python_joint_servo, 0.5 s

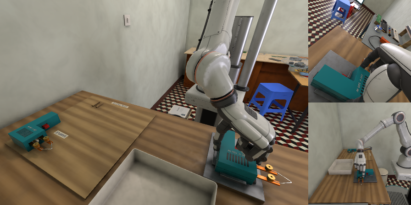R joints -10 21 107 25 71 -133, 519 216 65, -1 1 -100, -13 99 1, 64, tips 21 8 177, 21 122 178, 9 64 89, -15 61 79, -31 59 72. Torso joints 479. Base. Camera 925 174 433, -71 -48 -51, -57 82 0
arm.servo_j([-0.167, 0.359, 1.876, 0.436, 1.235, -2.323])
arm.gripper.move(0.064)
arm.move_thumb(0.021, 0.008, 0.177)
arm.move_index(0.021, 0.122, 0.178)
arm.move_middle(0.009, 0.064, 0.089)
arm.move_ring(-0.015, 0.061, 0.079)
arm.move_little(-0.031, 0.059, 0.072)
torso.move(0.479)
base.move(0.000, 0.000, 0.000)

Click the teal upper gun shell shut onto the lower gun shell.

arm.servo_j([-0.160, 0.382, 1.866, 0.431, 1.251, -2.345])
arm.gripper.move(0.048)
arm.move_thumb(0.024, 0.061, 0.168)
arm.move_index(0.026, 0.072, 0.169)
arm.move_ring(-0.015, 0.062, 0.079)
